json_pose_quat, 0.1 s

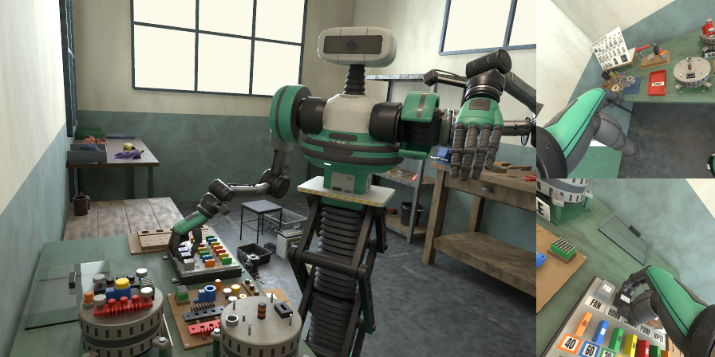R 364 -355 61, 2 -2 -100, 80 -61 3, 21, tips 13 29 124, 23 64 125, 6 65 125, -10 43 56, -22 42 51. L 377 332 440, 0 0 -100, -100 0 0, 96, tips 15 12 123, 21 -106 124, 4 -106 125, -13 -107 122, -28 -104 102. Base. Camera 1162 345 554, -86 -46 -22, -49 87 6
{"right": {"position": [0.364, -0.355, 0.061], "rotation": [0.013, 0.896, 0.444, 0.006], "gripper": 0.021, "thumb": [0.013, 0.029, 0.124], "index": [0.023, 0.064, 0.125], "middle": [0.006, 0.065, 0.125], "ring": [-0.010, 0.043, 0.056], "little": [-0.022, 0.042, 0.051]}, "left": {"position": [0.377, 0.332, 0.440], "rotation": [0.001, -0.707, 0.707, -0.002], "gripper": 0.096, "thumb": [0.015, 0.012, 0.123], "index": [0.021, -0.106, 0.124], "middle": [0.004, -0.106, 0.125], "ring": [-0.013, -0.107, 0.122], "little": [-0.028, -0.104, 0.102]}, "base": [0.000, 0.000, 0.000]}

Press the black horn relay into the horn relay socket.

{"right": {"position": [0.364, -0.355, 0.045], "rotation": [0.009, 0.896, 0.445, 0.002], "gripper": 0.006, "thumb": [0.024, 0.082, 0.089], "index": [0.019, 0.034, 0.111], "middle": [0.005, 0.037, 0.110]}, "left": {"position": [0.379, 0.330, 0.439], "rotation": [0.000, -0.707, 0.707, -0.001]}}
